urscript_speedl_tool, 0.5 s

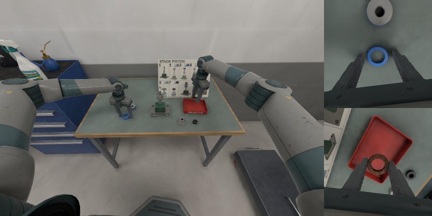R 239 538 623, -1 100 -1, 32 -1 -95, 49. L -257 621 534, 0 100 0, 99 0 -15, 70. Base. Head 8 45. Camera 1415, 0 71 70, 100 0 0

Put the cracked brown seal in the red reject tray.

speedl(in_tool([0.004, 0.000, 0.035, 0.00, 0.01, -0.02]), a=5) # right
rq_move(181) # right
speedl(in_tool([0.000, -0.001, 0.000, 0.00, 0.00, 0.00]), a=5) # left
rq_move(116) # left
set_base([0.000, 0.000, 0.000])
set_head([0.00, 0.00])
